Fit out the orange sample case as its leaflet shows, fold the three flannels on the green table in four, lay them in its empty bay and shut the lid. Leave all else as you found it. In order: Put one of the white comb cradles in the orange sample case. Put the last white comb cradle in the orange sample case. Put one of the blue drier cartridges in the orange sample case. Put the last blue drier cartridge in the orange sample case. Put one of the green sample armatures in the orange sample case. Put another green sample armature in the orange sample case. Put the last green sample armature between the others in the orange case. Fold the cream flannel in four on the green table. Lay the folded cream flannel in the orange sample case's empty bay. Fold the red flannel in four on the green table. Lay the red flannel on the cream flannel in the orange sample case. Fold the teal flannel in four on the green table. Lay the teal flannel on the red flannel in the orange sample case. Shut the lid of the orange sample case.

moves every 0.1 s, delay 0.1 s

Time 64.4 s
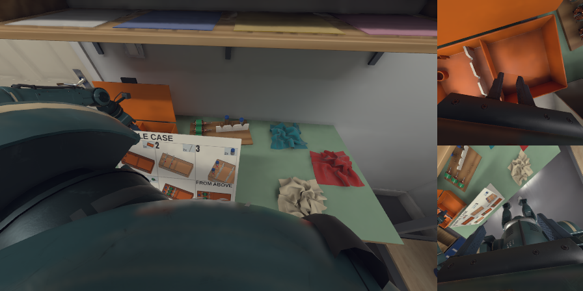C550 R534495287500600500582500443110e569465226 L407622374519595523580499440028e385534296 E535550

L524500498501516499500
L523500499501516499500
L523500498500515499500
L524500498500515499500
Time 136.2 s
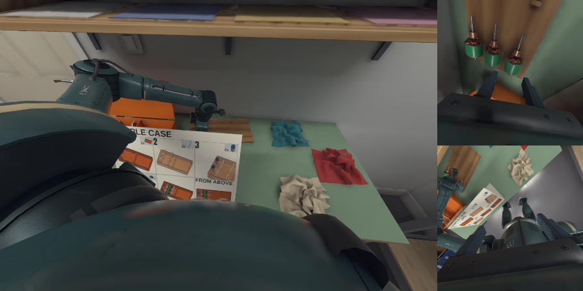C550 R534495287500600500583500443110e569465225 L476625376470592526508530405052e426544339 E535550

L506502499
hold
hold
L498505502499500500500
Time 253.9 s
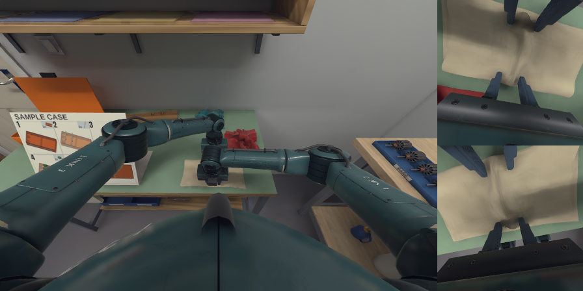C548 R496643326500599514600501499036e568577302 L496643351500599487400500501035e447562309 E500548

hold
hold
R501502500500500500497
hold
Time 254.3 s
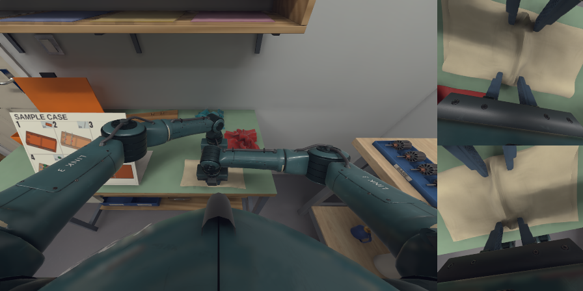C548 R496643326500599514600500499032e568576302 L496643351500599487400500501033e447562309 E500548

hold
R501502500500500500497 L500501500499500500495
hold
L500501500
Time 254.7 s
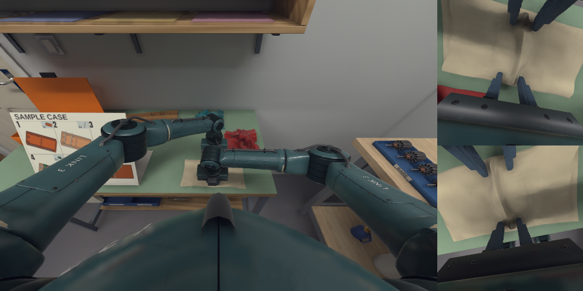C548 R496643326500599514600500499027e568576302 L496643351500599486400501501028e447562309 E500548

hold
R501502500500500500495 L500501500500500500495
hold
hold
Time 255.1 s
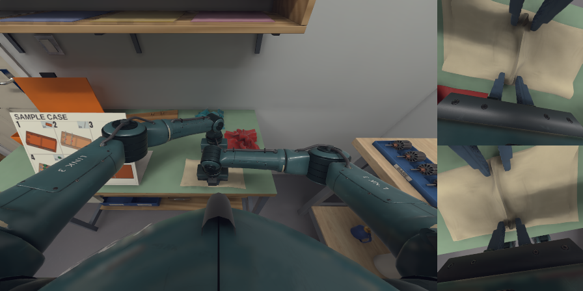C548 R496643326500599514600501499022e568577302 L496643351500599486400501501023e447562309 E500548

hold
R500502500500500499496 L500501500500500501495
hold
R500502500500500500497 L499501500500500500497
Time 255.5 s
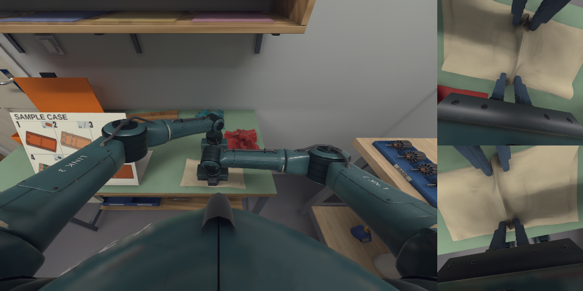C548 R496643326500599515600500499018e568576302 L496643351500599486400500501019e447562309 E500548

hold
hold
hold
R501502500500500500497 L500501500500500501497
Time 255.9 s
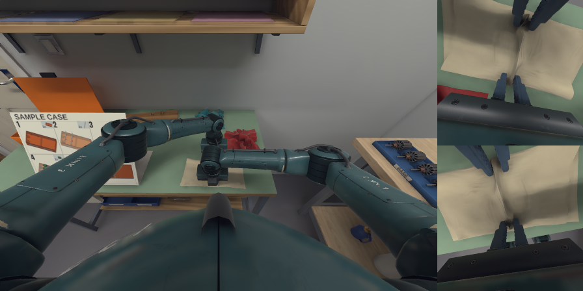C548 R496643326500599515600500499016e568577302 L496643351500599486400501501016e447562309 E500548

hold
hold
hold
R501502500499500499493 L500501500500500500493
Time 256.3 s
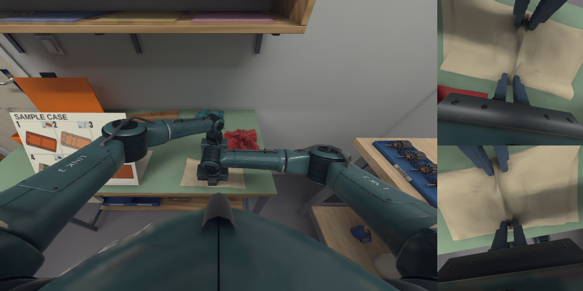C548 R496643326499599515600501499013e568577302 L496643351500599486400500501014e447562309 E500548

R501502500499500499493 L500501500500500500493
hold
hold
hold
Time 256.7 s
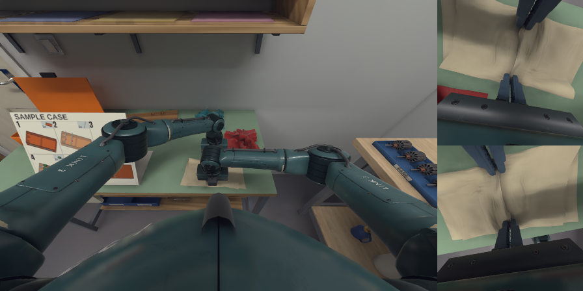C548 R496643326500599514600500499004e568576302 L496643351500599486400500501006e447562309 E500548

hold
hold
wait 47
R501501499500500500510 L500501500500500500509
hold
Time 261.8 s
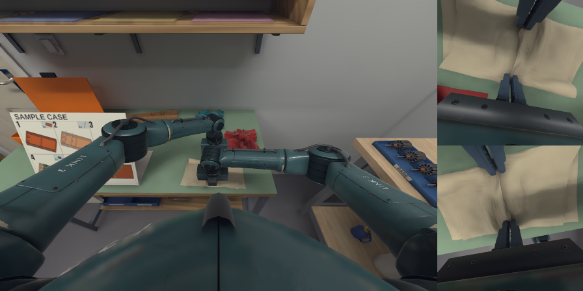C548 R496643326500599514600500499008e568576302 L496643351500599486400500501008e447562309 E500548

hold
R500501500
R500501500500500500508 L501500500500500500508
hold
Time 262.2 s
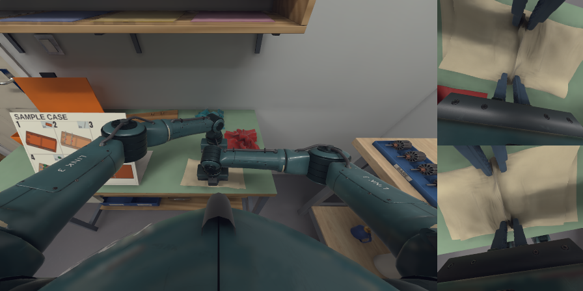C548 R496643326500599514600500499022e568576302 L496643351500599486400500501022e447562309 E500548

hold
hold
R500501500500500500508 L500500501500500499508
hold
L500500500
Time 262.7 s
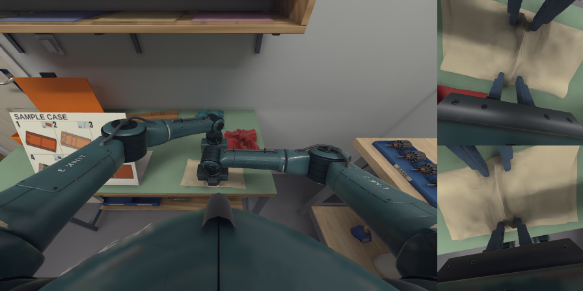C548 R496643325500599514600500499030e568576302 L496643351500599486400500501030e447562309 E500548

hold
hold
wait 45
R500501500500500500508 L500500500500500500507
hold
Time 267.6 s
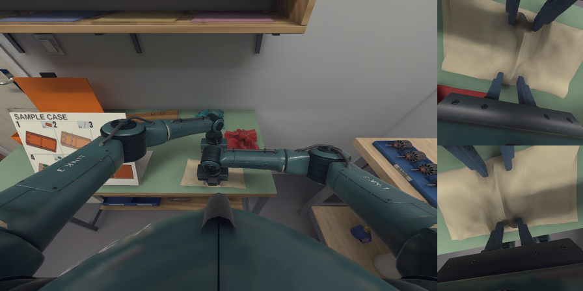C548 R496643325500599514600500499030e568576302 L496643351500599486400501501030e446562309 E500548

hold
hold
R500500500500500500508 L500500500500500501508
hold
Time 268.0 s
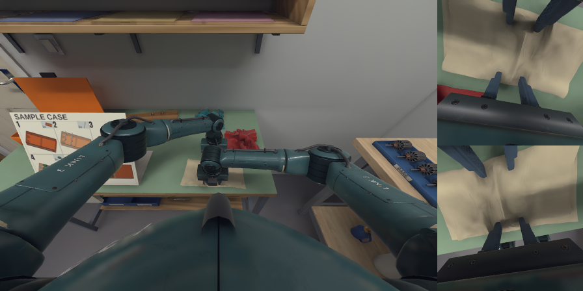C548 R496643326500599515600500499041e568576302 L496643351500599486400501501041e446562309 E500548

L500500500500500500500
hold
hold
hold
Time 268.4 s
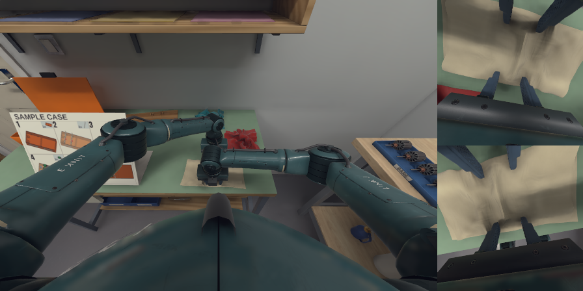C548 R496643325500599515600500499045e568576302 L496643351500599486400500501045e446561309 E500548

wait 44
R500501500500500500506 L500500500500500500507
hold
hold
hold
R500500500
hold
hold
hold
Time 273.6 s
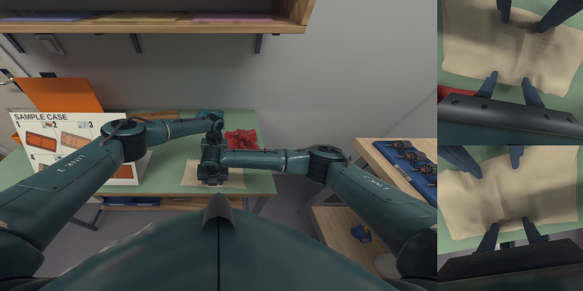C548 R496643325500599514600500499051e568576302 L496643351500599486400500501052e446561309 E500548

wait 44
R500496500 L500496500
R500492500500500500497 L500492501500500500497
R500493497 L500493503
R500497494 L501498504
R500500492 L501500505
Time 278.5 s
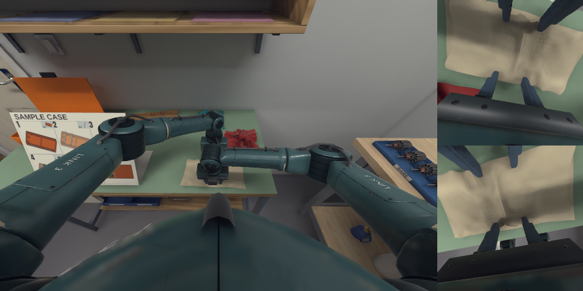C548 R496641325500599514600500499048e569576302 L496641351500599487400500501049e447560309 E500548

R500500492 L500500506
hold
R500500498
hold
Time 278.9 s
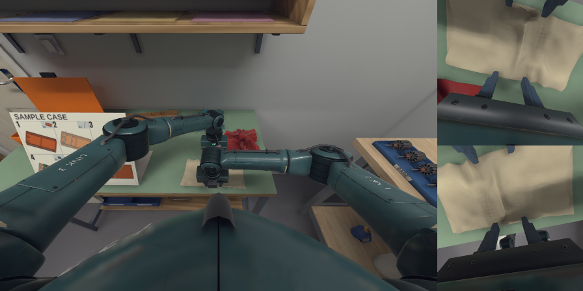C548 R496641322500599515600500499048e569576302 L496641353500599486400500501049e448561309 E500548

hold
R500503500e499498502 L500503500
R500506500 L500506500
R500507500 L500507500
R500506500 L500506501
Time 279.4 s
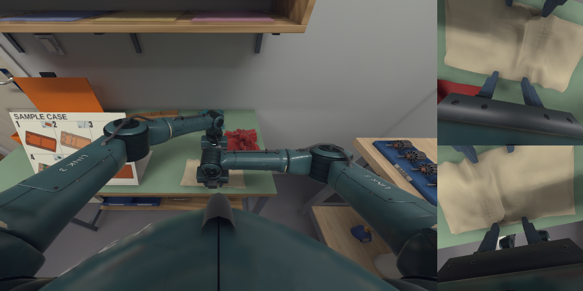C548 R496642322500599514600500499048e569576302 L496642353500599486400500501049e449562309 E500548

R500504500
R500502500500500500497 L500502500499500500497
R500501500500500500509 L500501500499500500496
L500501500500500500509
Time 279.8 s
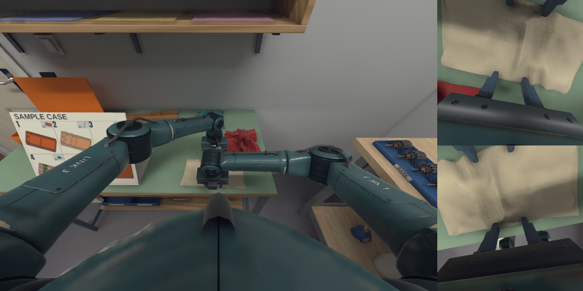C548 R496644322500599515600500499045e569577302 L496643354500599486400500501045e450562309 E500548

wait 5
R500502500 L500502500
hold
hold
R500502500499500500490 L500502500500500500490
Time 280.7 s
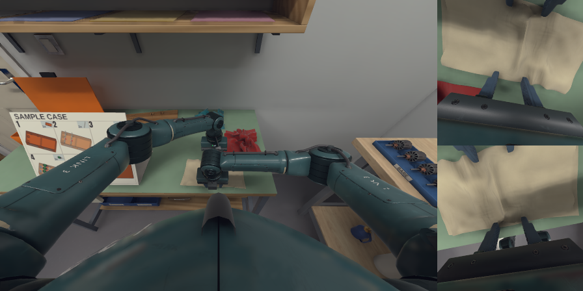C548 R496644322500599515600500499047e569577302 L496643354500599486400500501048e450562309 E500548

L500502500500500500490
hold
R500502500500500500497 L499502500500500501497
hold
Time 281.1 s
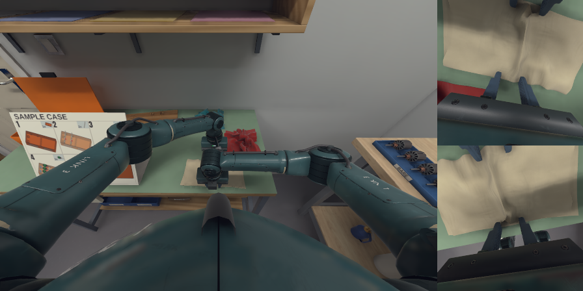C548 R496644322500599514600500499037e569577302 L497643354501599486400501501038e450562309 E500548

hold
R500502500500501500490 L498502500500500501490
hold
L498502500
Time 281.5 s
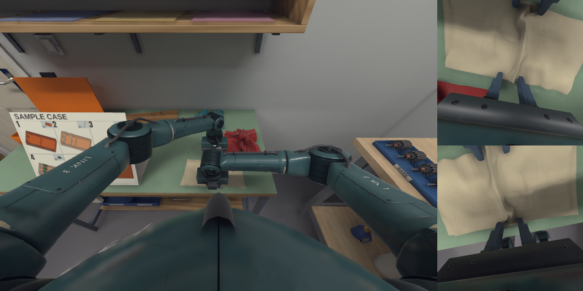C548 R496644322500599515600500499025e568577302 L497643354500599487400501501026e450562309 E500548

R499502500500499500497 L498502500499499500497
hold
L498502500500500501500
Le502497501
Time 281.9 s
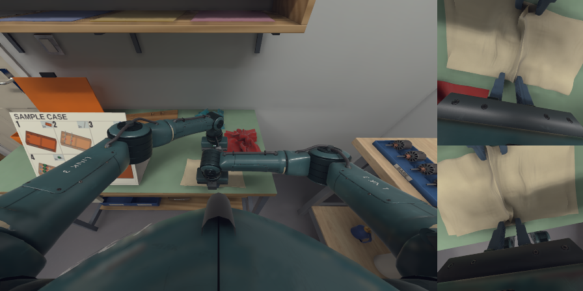C548 R496644322500599515600500499022e568577302 L497643354501599486400501501023e450562309 E500548

R500502500499500500490 L499502500500500501490
hold
hold
L498502500
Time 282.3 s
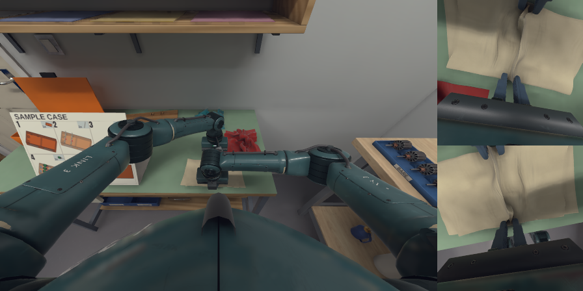C548 R496644322500599514600500499013e568577302 L497643354500599486400500501014e450562309 E500548

R500502500500500500493 L498502500500500500493
R500502500500500500493 L498502500500500500493
hold
R500502500500500501495 L500502500500500501495
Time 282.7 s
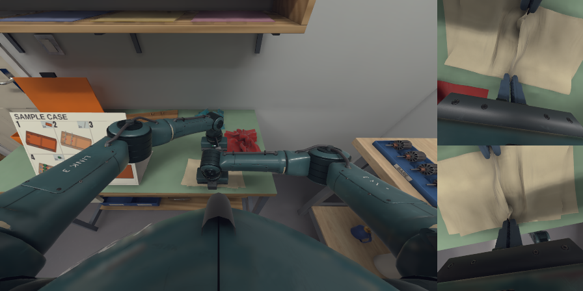C548 R496644322501599514600500499003e568577302 L496643354501599486400501501005e450562309 E500548

hold
hold
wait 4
R500501500500500500520 L500501500499500500519
R500501500500500500540 L500501500499500500539
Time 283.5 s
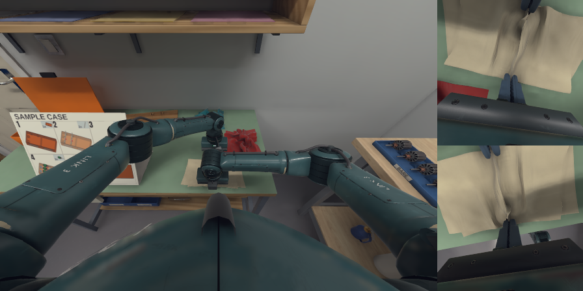C548 R496644322500599515600500499002e569577302 L496643354500599487400500501003e450562309 E500548

L500501499500500500500
L501501499
hold
hold
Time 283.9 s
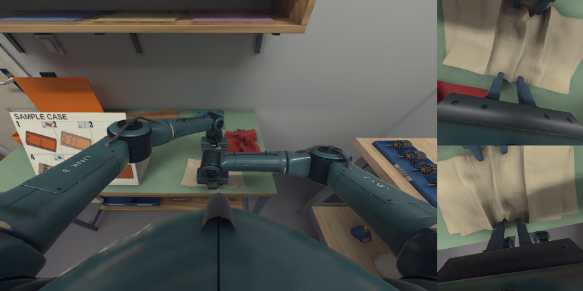C548 R496644322500599515600500499035e569577302 L496643354500599486400500501038e450562309 E500548

hold
R500501500499500500517 L501501500500500500517
hold
hold
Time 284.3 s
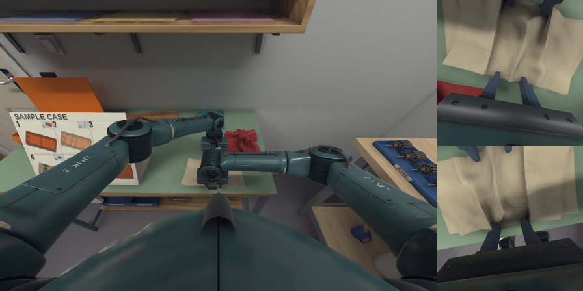C548 R496644322500599514600500499050e569577302 L496643354500599486400500501046e450562309 E500548

hold
R500500501 L501500500
R500495501 L501495500
R501488500 L501488500
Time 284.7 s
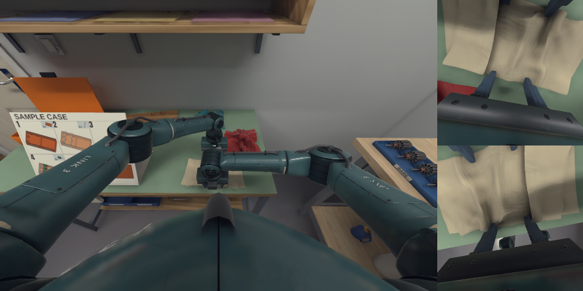C548 R496643322500599514600500499058e569576302 L496643353500599486400500501059e450561309 E500548

R500484500 L500483500
R500484500 L499484500
R500490500 L499491500
L500496501
